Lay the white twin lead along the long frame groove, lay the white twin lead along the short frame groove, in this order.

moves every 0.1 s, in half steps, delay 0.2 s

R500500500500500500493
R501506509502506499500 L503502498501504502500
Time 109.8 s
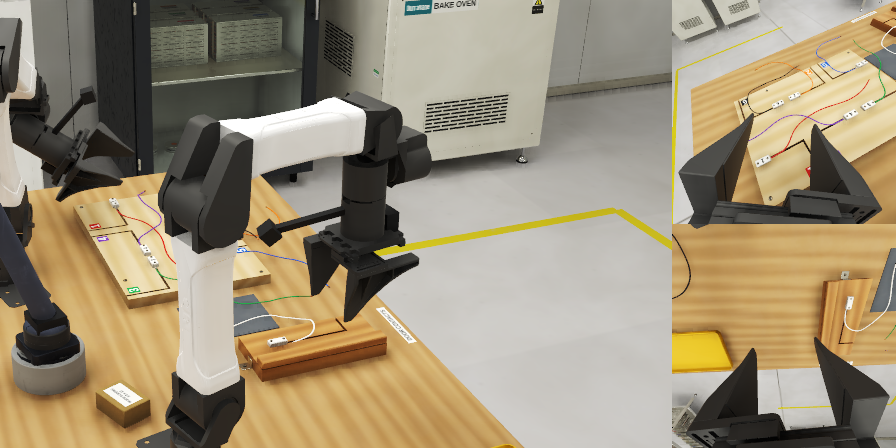C526 R508690567500600500439500579075 L419701697584554508484538409075

R505516521506514498481 L511506495505512506492
R512534543515528497500 L526512488512524513500
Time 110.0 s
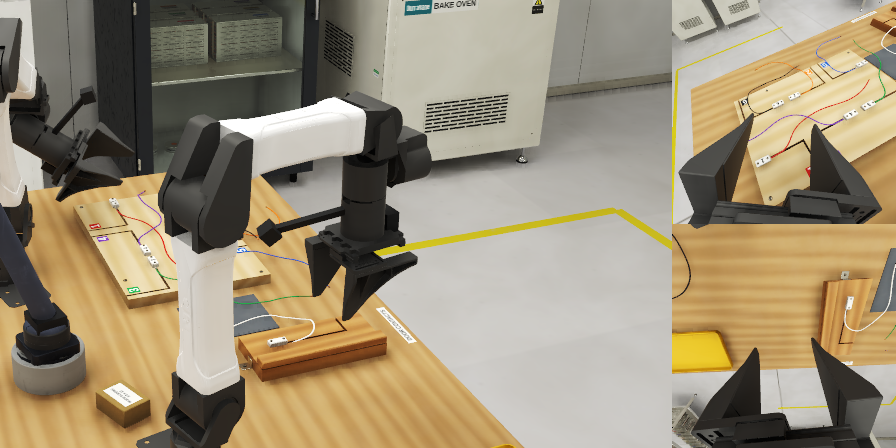C526 R508690567500600501440500580068 L419701696584554507483538409075

R516552567524542495477 L540520481520538520492
R520564586532556497500 L553524474526552526500
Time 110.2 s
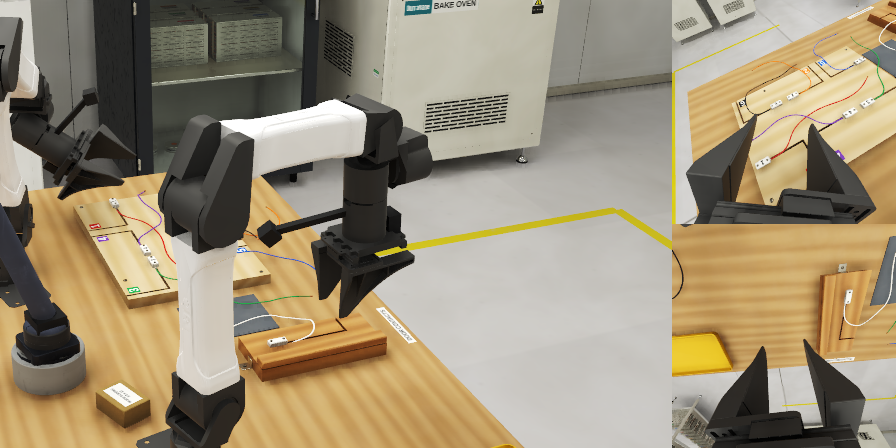C526 R510693571502600505446497584049 L421702696582557503475540412067

R521568598539564499481 L562524470530562528493
R518562600542566504500 L567518466533564528500
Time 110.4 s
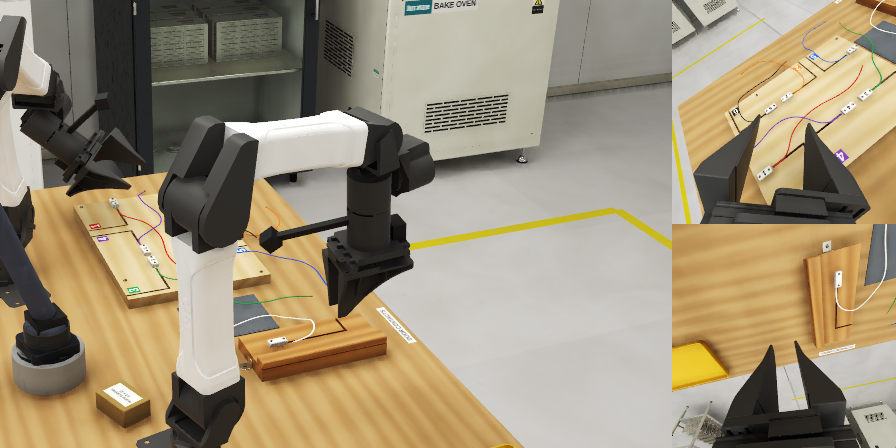C526 R512699579505599515463488592026 L426705693577564494457544421059

R515556600545566507493 L570512460536566526493
R512542588543558511500 L567508459536564523500
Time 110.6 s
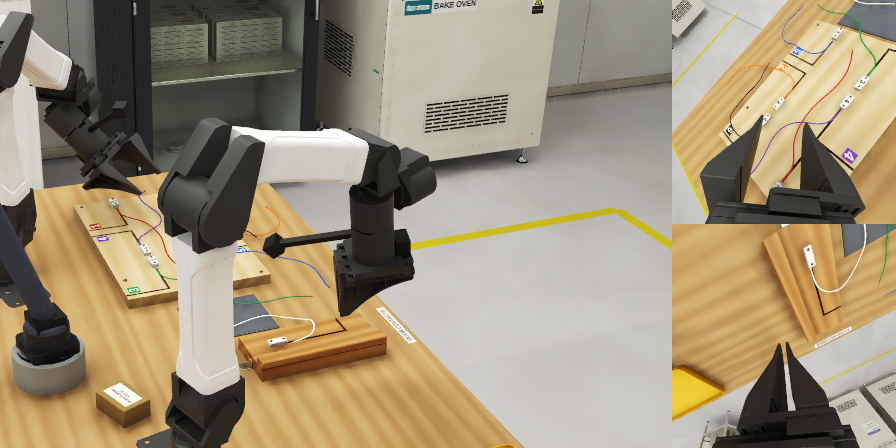C526 R514707592510595530490471595000 L435707689566574484433547443045

R509530577542552514500 L569506455538566522492
R505518558534540513500 L568506451538566519500
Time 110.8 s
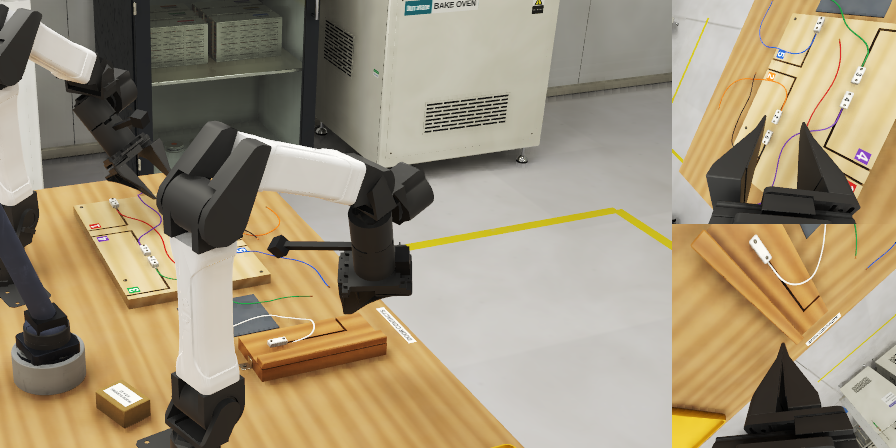C526 R515710598513591539506460592000 L440707686558579481422548460045

R501512539524528510500 L572504443541570515493
R498506521515516507500 L570504437541568512500
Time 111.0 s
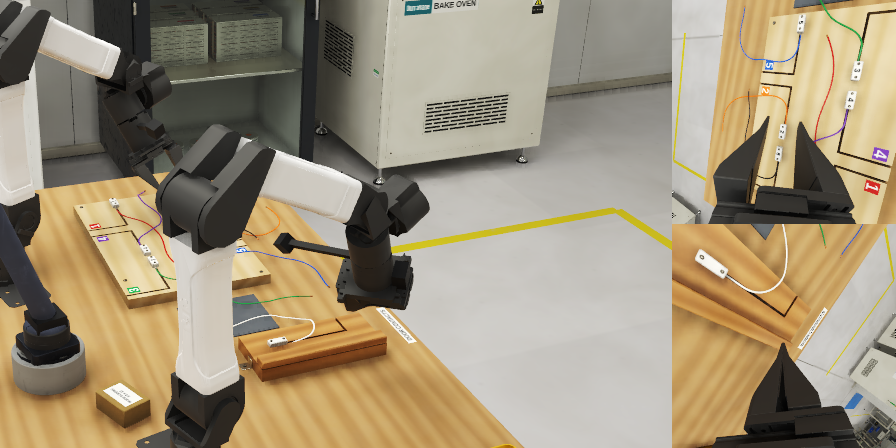C526 R516713605515587548521450584000 L447708682548585481413546485037

L570502430541568510494
L567502422542566507500
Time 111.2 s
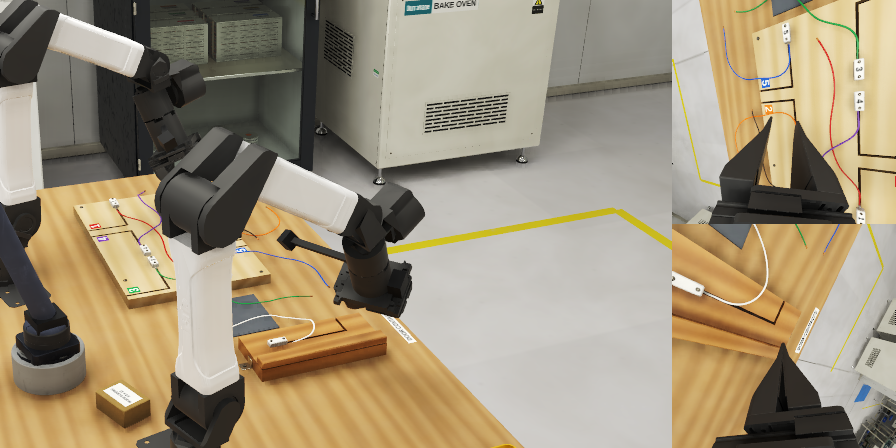C526 R516713607516584551528446580000 L454708676541590482410543512030

L566502418542566504496
L561504410541564502500
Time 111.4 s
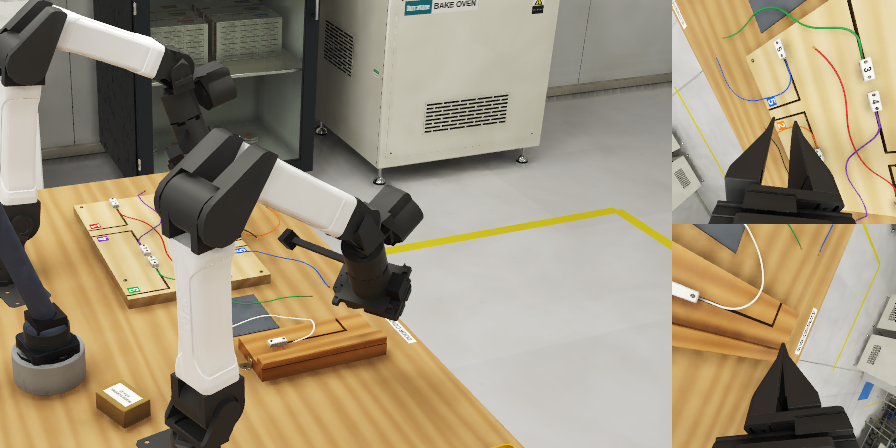C526 R516713607516584552529446579000 L461708669535593487415537538024

L559508401540562501500
L553514393539562496500
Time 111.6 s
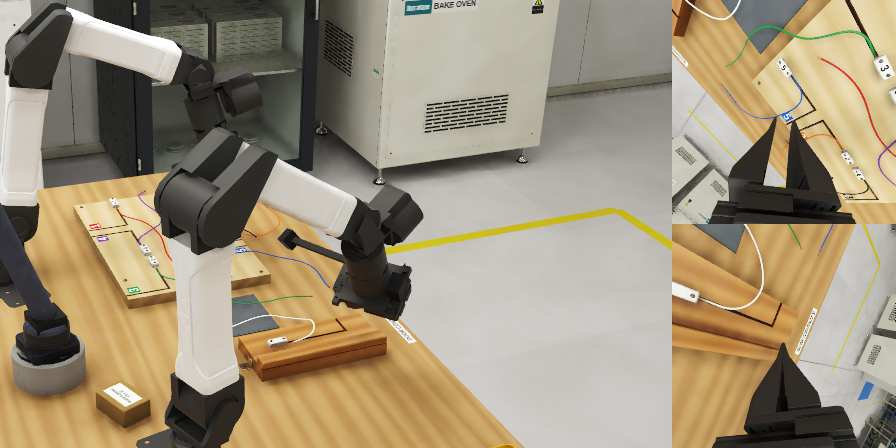C526 R516714607516584552529446579000 L468709660532594493426530560020

L547520387538560495500
L540528388535556494500
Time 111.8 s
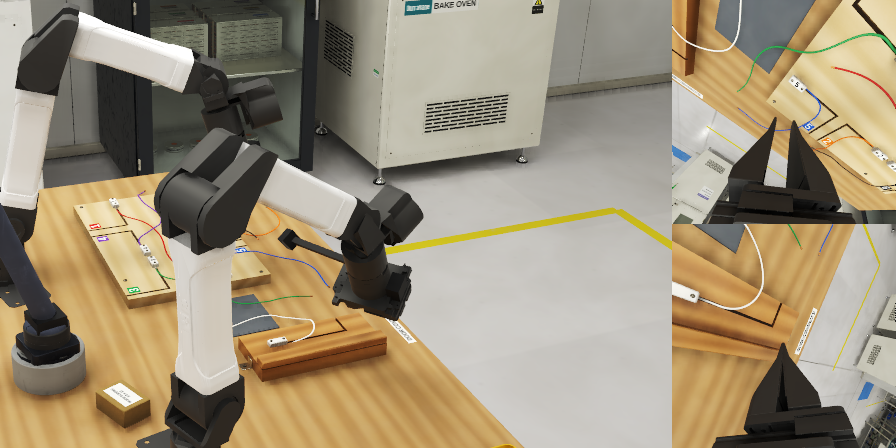C526 R516714607516584552529446579000 L473710650532595499441521578020

L538536391531552492500
L529536410524542492500
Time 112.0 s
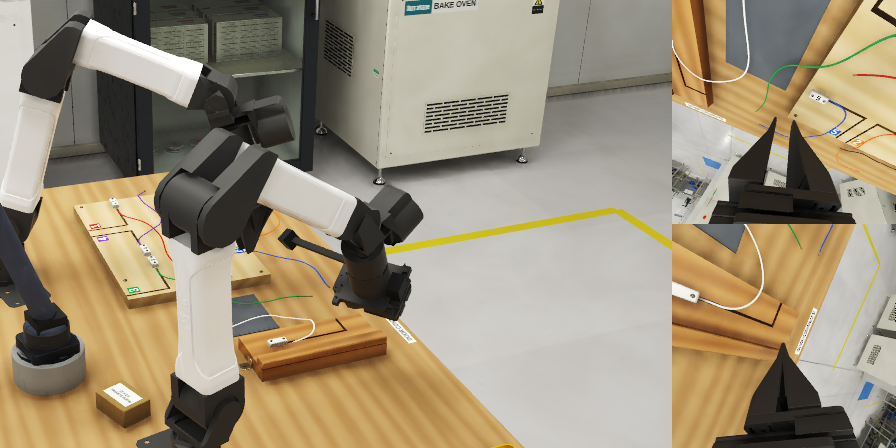C526 R516714607516584552529446579000 L477712639535594505457511590020

L516528437516528496500
L508514463510514497500
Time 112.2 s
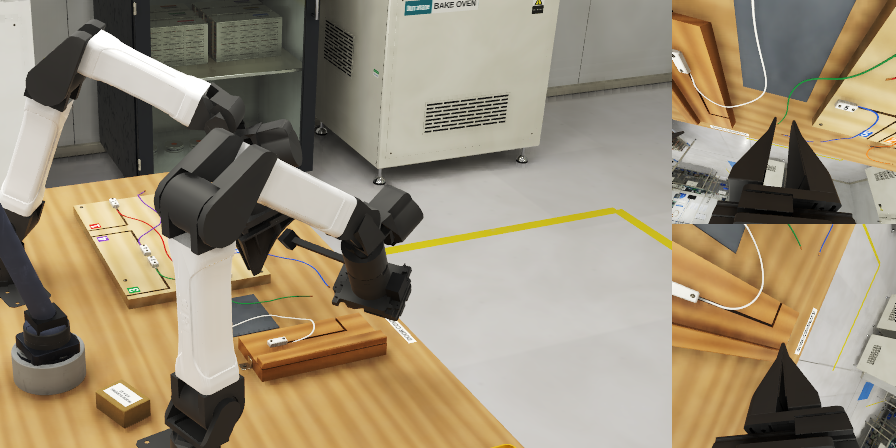C526 R516714607516584552529446579000 L481716630538592507472504596020

hold
L504502495502502499500
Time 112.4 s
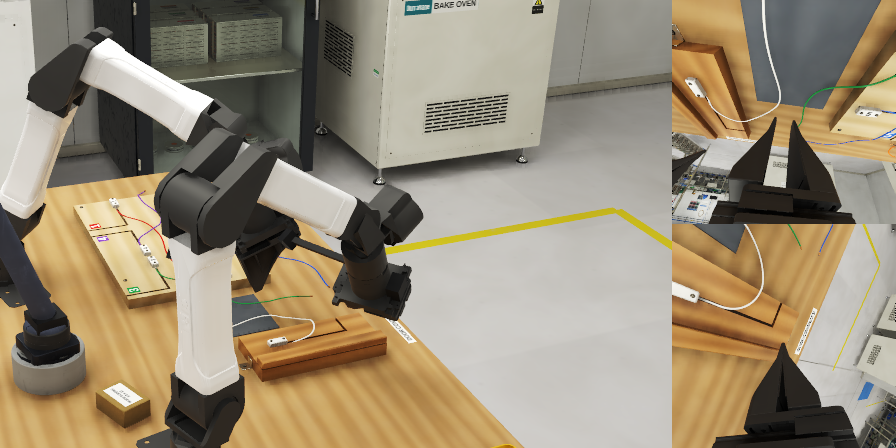C526 R516714607516584552529446579000 L481718626539592509477501597020

hold
hold
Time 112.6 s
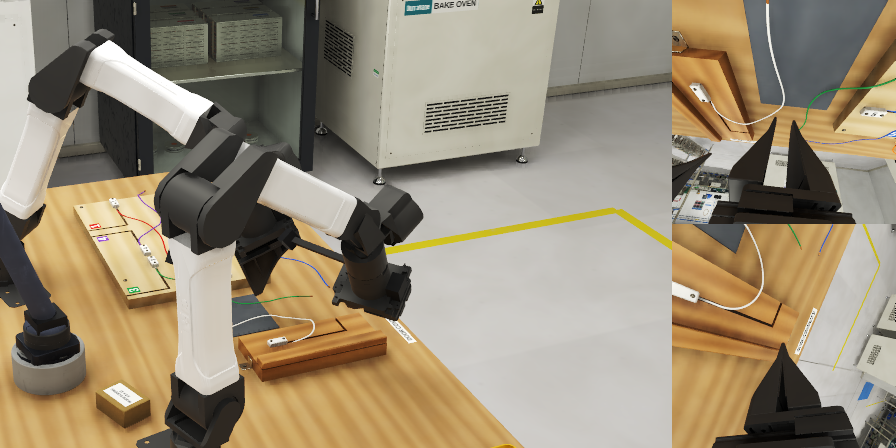C526 R516714607516584552529446579000 L481718625540591509478500597020

L504508499500502500500
L509518499501504502497
L510528497502508503500
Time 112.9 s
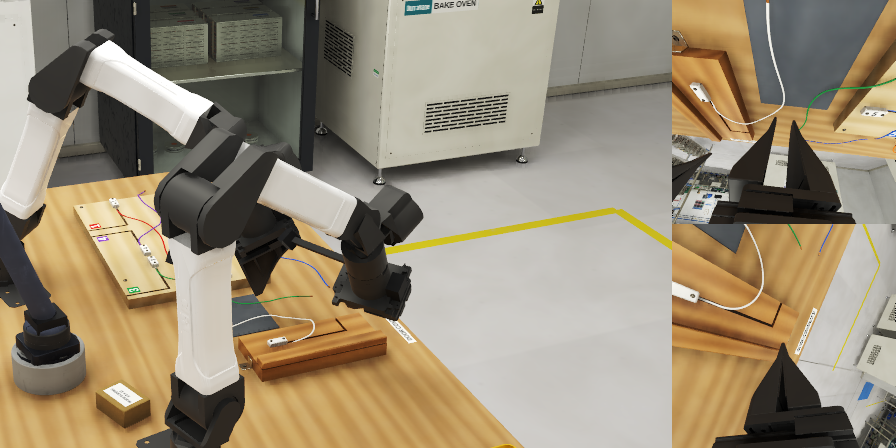C526 R516714607516584552529446579000 L481718625540591509478500598020

L510536497502508503500
L510536497502508503500
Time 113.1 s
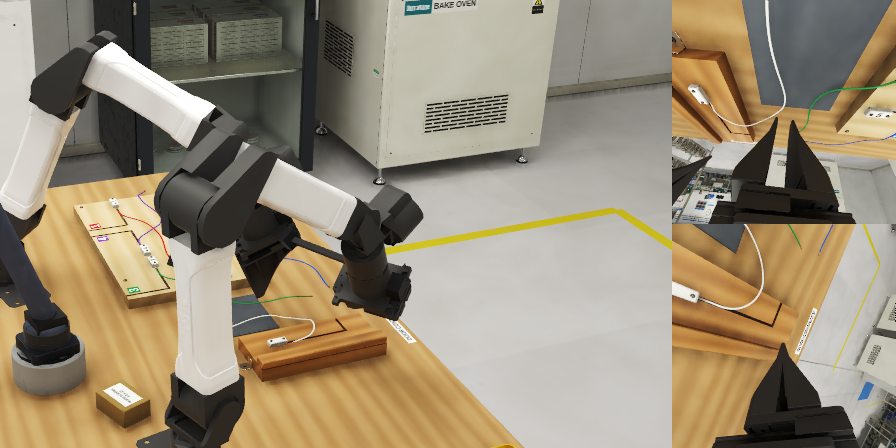C526 R516714607516584552529446579000 L482720625539592509480499598017

L512534499502506503500
L508528497502506503500
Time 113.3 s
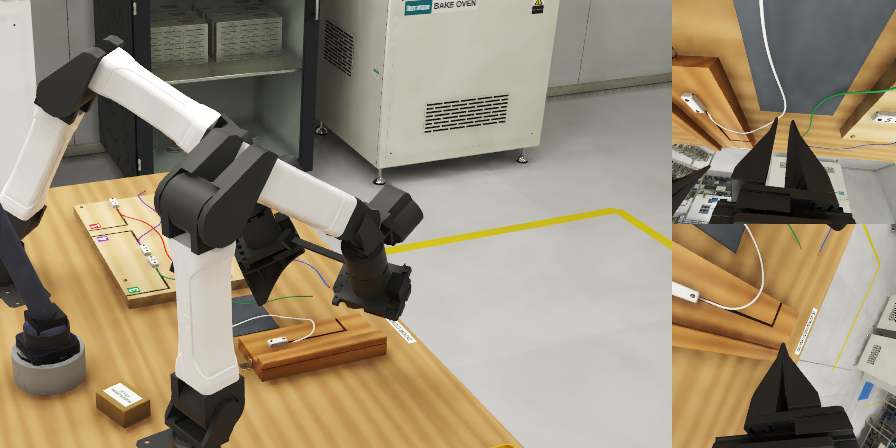C526 R516714607516584552529446579000 L483724625538592508483498598017

L504522499
L503516500
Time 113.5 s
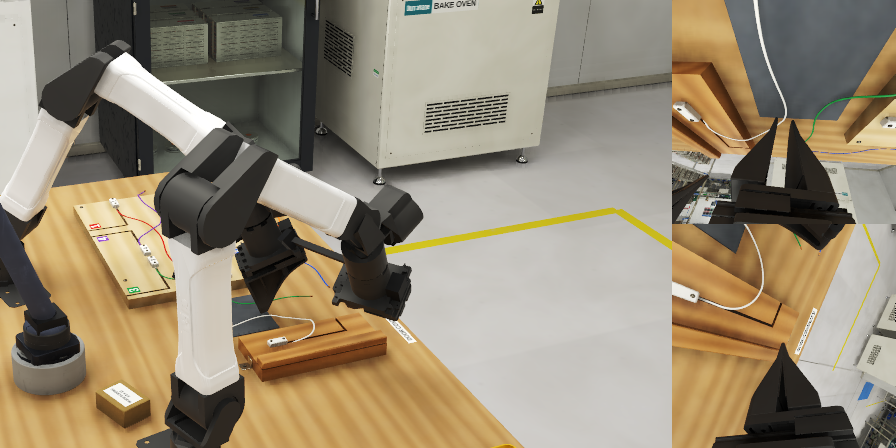C526 R516714607516584552529446579000 L484727624537592508485497599017

L501516502
L499518498
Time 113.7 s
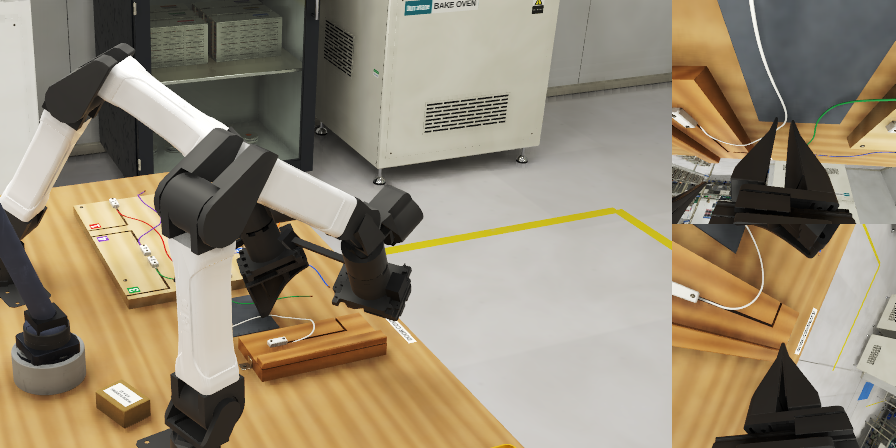C526 R516714607516584552529446579000 L484728624538592509485497599017

L496522498
L498522501
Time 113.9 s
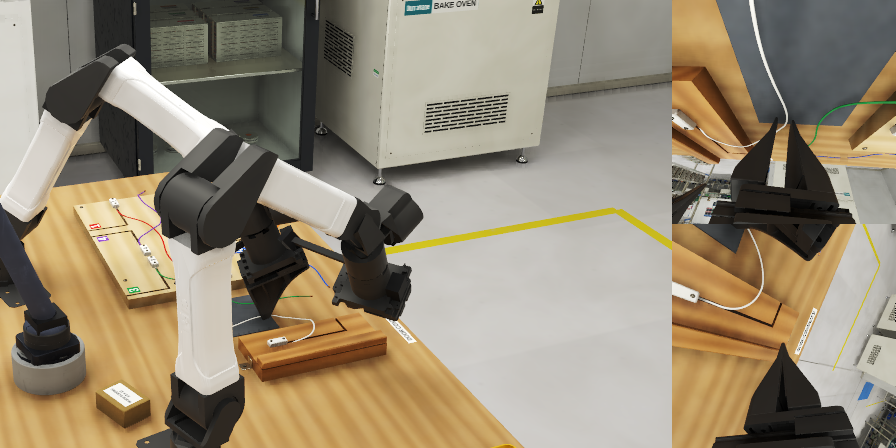C526 R516714607516584552529446579000 L485728624538592508485497599017

hold
L497522500
hold
L497522502501500502483
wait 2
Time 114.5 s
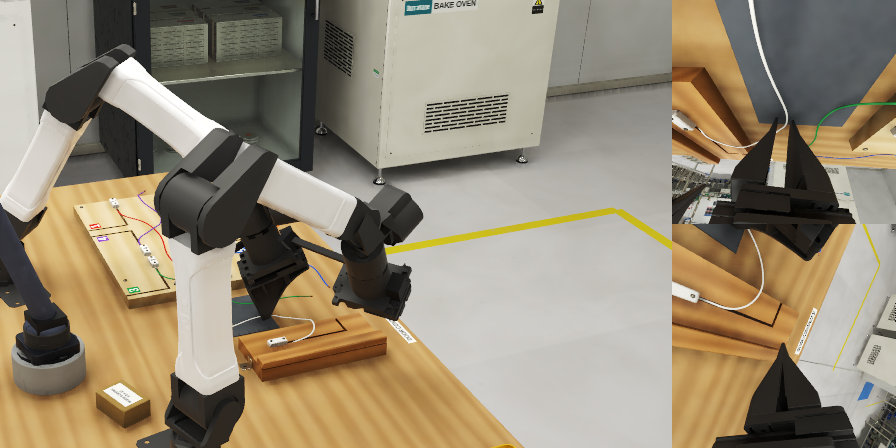C526 R516714607516584552529446579000 L485728624539592508485498599015

hold
L494522505
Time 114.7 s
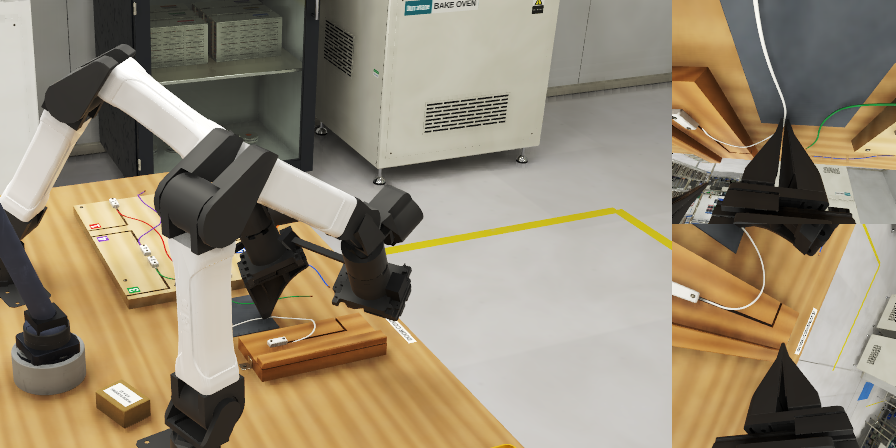C526 R516714607516584552529446579000 L485728624539592508485498599000

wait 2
L494514505
L495502504
L504486509
L518470512502500503500
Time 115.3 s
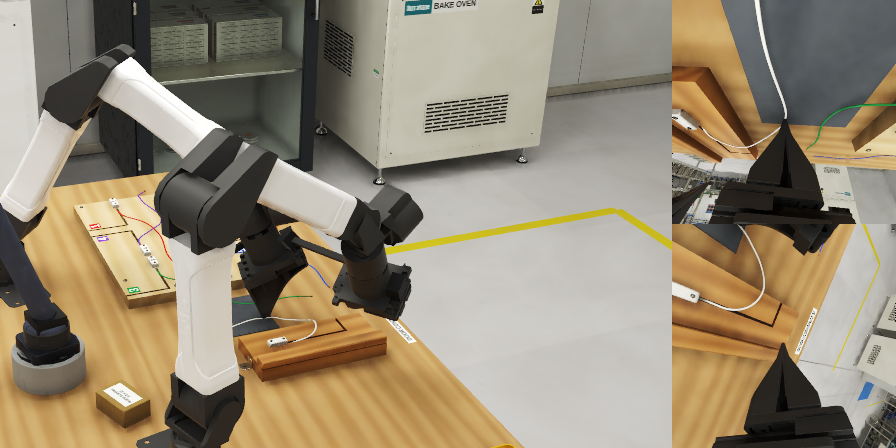C526 R516714607516584552529446579000 L485728623539592507485498599000

L531464512
L536464516
